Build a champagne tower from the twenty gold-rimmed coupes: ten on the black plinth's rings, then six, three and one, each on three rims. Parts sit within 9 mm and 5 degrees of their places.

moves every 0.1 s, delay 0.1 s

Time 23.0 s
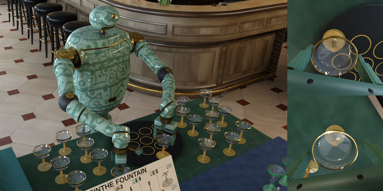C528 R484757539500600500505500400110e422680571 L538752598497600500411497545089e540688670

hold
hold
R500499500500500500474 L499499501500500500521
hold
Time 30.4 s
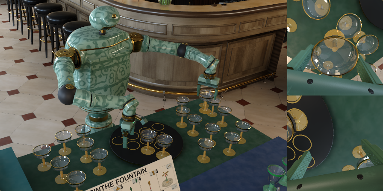C528 R490742582500600499471499404110e421669568 L600718663501600500411501546089e571671729

R463501464500515500500 L454505471
R462501463500515500500 L454509471
R463502463500516501500 L455511471499500500500
R463501463500516501500 L455512471
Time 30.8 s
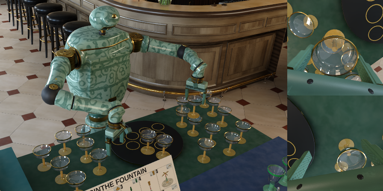C528 R474743567500600500451500413110e404668567 L581720651500600500411500546089e571672722

R463501464500515500500 L455513472
R463501464500514500500 L456512472
R463501463500514500500 L456512472
R463501462499513500500 L456512472
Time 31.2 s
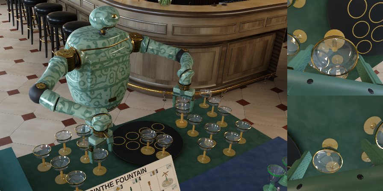C528 R458744551500600500433500426110e390668568 L563726640500600500411500545089e569675711

R463502463499513500500 L457514473
R463503464500511500500e484497504 L459519474
R465504465500510500500 L464524478
R473510472499507500500 L476526486
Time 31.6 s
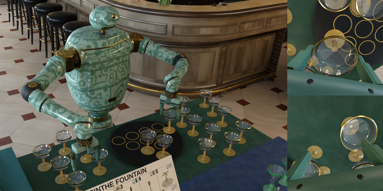C528 R442745536500600500421501439110e382667570 L545733628500600501411500545089e563679697

R482516482499505500500 L488523493499500500500
R491512492 L496514498
hold
hold
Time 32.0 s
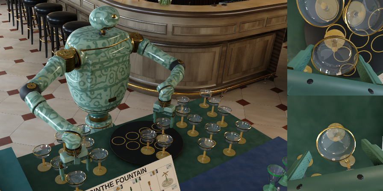C528 R434750527501600500416501446110e381669570 L538742624500600500411500545089e559685693

hold
hold
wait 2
L500500501
hold
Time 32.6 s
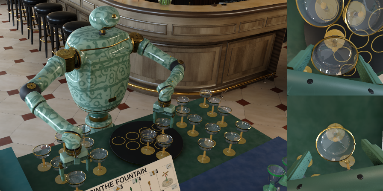C528 R434750527501600500416500446110e381669570 L538742624500600500411500545089e559685693

hold
hold
R500505499 L498508497501500500500
R500510498 L497517494502500500500
R500514499 L497521495
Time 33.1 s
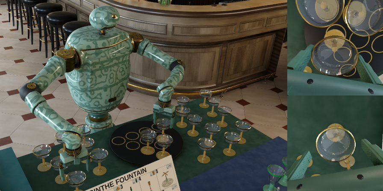C528 R434750527501600500416500446110e381669570 L538743624500600501411500545089e559686692

R499513500 L498517498
R499510501 L499512501
R500507501 L499507501
R500504500
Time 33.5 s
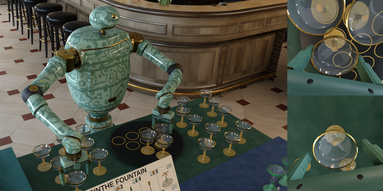C528 R434756527500600500416500446110e383671570 L537751622500600502411499545089e556690690

hold
L500499501
R500499501500500500474 L500500501500500501521
hold
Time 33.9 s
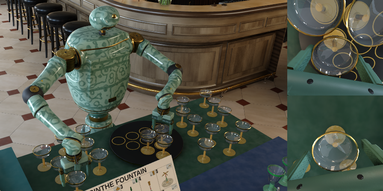C528 R434757527501600500416500446110e383672570 L537752622500600502411499545089e556691691

hold
L500499500
hold
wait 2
R500492500 L500492501
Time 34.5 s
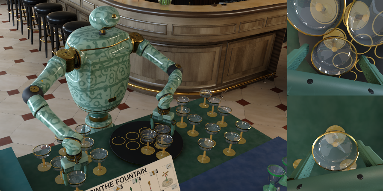C528 R434757527501600500416500446087e383672570 L537752622499600502411498545110e556691691

R500483500 L501483501
R501470501 L505474506
R502461504 L509471513
R508453511500499500500 L519478526500499500500
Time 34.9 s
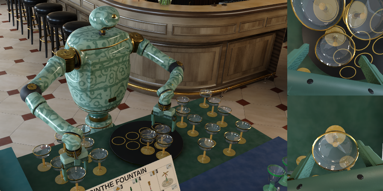C528 R434749527501600499416500446087e381670570 L538745624499600502411498545110e558687691

R516451519500498501500 L528488536500498500500e517494538
R524455528 L533496542e515499544
R530463535501498500500 L533499543501498500500
R534473540501498500500e512487496 L532500543501498500500
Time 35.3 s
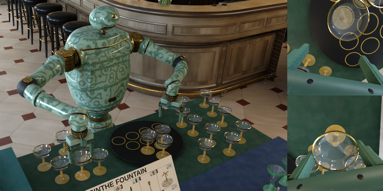C528 R442730536500600499417499444087e379663571 L550740638499600501410499544110e565684706

R536480543501498500500e519488494 L532500543501498500500
R538486545500498500500 L532500543500498500500
R539490546501497500500 L533500543500498500500
R539492545501497500500 L532499542500498500500
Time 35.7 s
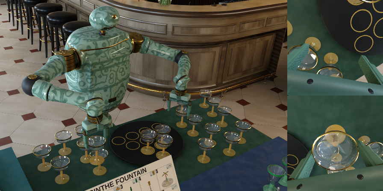C528 R457723553500600499419499442087e385658569 L564740656500600501409499541110e569682725

R538493545501497500500 L532500542500497500500
R538493545 L532500542500497500500
R538493545500498499500 L533500542501498500500
R539494545500497499500 L532500543501498500500
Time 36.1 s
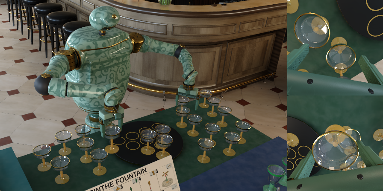C528 R473720571500600500421500439087e400656566 L578740673500600500407500538110e568678742

R539494545500497500500 L532500543500497500500
R538493544500498500500 L532500542
R538493545500498499500 L532500542500498500500
R538493545500498499500 L532500543500498500500
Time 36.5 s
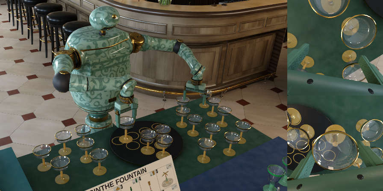C528 R490718590500600499423499436087e419652568 L592740691500600500406500535110e565674755

R538493544500498500500 L532499542500497500500
R538493544500498500500 L532499542
R538493544500498499500 L532500542500498500500
R537495542501498499500 L532501542
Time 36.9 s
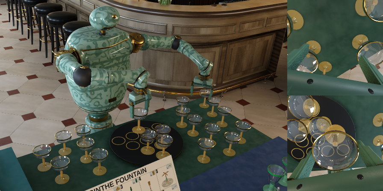C528 R506715608499600499425499434087e440649575 L606740708500600500405500532110e562670762

R534498538 L530503540500498500500
R524506528500499499500 L524509531
R514512517 L515515521
R506510506 L507511510
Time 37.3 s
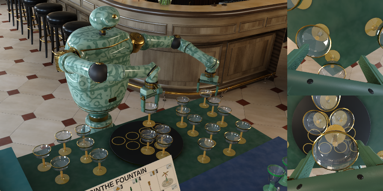C528 R519716623500600499426499432087e456649586 L617743723499600500405499530110e561670764

hold
hold
R499499500
L499500500
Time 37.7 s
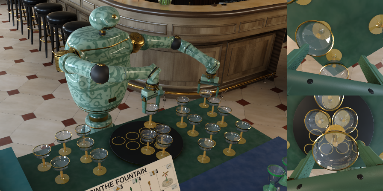C528 R520718623500600500426500433087e458651588 L619745724500600500405500530110e561671764

hold
hold
hold
R499500500
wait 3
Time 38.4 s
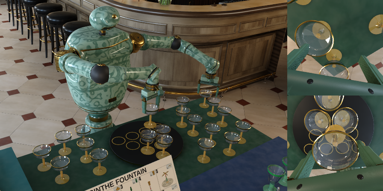C528 R520718623500600500426500432087e458651588 L618745724500600500405500530110e561671764

B499502498
B495508491
B490516483
R500498502 B486524475
B483529469
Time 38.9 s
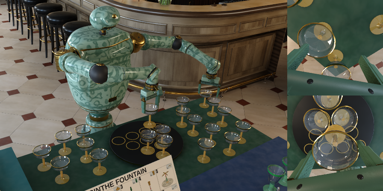C528 R519719624500600500425500434087e456651591 L620745723500600500405500532110e564671764

B481532466
B481531466
B483528470
B486523476
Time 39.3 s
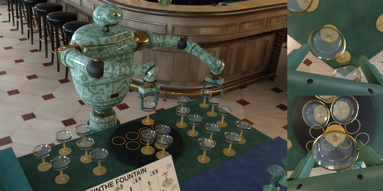C528 R517718632500600500419500442087e450651603 L626745720500600500409500541110e574671766

B491515484
hold
hold
hold
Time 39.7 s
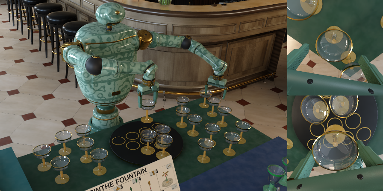C528 R516718635500600499416500446087e448651610 L629745719500600500411500546110e579671767

hold
hold
hold
hold
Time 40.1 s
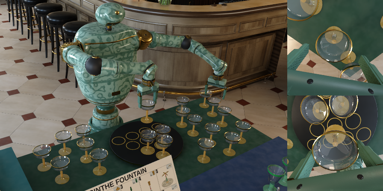C528 R515718635500600500416500446087e448651610 L629745718500600500411500545110e579671767

R500511500 L500507500
R500523501 L500514499
R500530501 L500512499
R500530500 L500504500
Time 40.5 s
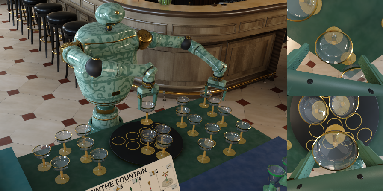C528 R515723635500600500416500446087e449654610 L629748718500600500411500546110e580672766

R499530501
R499529501
R500527501
R500524500
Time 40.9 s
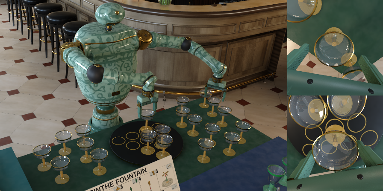C528 R516736635500600500416500446087e450663611 L629749718500600500411500545110e580673766

R499515501
hold
hold
hold
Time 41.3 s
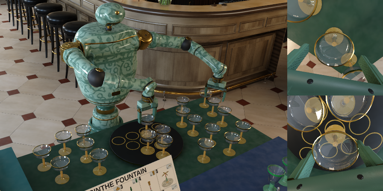C528 R516743635500600500416500446087e450667611 L629749718500600500411500545110e580673766

R502508496502500500500 L500504500
R504518492503500500500 L500509500
R503521494 L499513499
R501518498501500500500 L499513500
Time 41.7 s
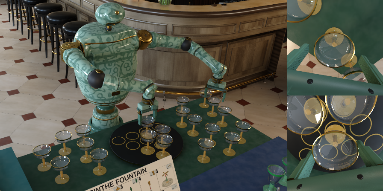C528 R516747634500600502416501446087e450670612 L629751718500600500411500545110e580673765

R499512501 L500510501
R499507501 L500507501
L499504500
hold
